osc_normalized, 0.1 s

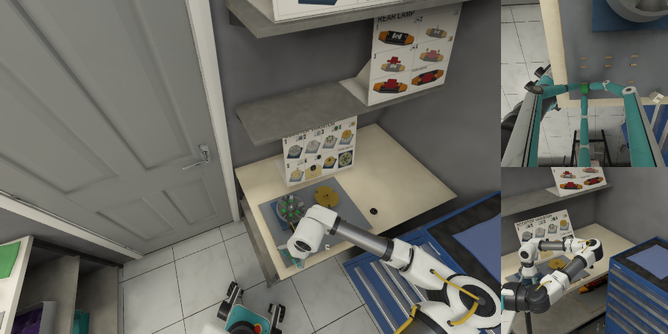R 401 -72 36, 0 0 -100, 21 -98 0, 25, tips 0 -19 199, 16 10 199, -17 9 199. Base. Camera 184 22 919, 53 23 -82, 39 -92 0

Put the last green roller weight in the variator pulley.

[0.000, 0.000, 0.000, 0.000, 0.000, 0.000, 0.71, 0.000, 0.000, 0.000, 0.000, 0.000, 0.000, 0.000, 0.000, 0.000, 0.000, 0.000, 0.000]
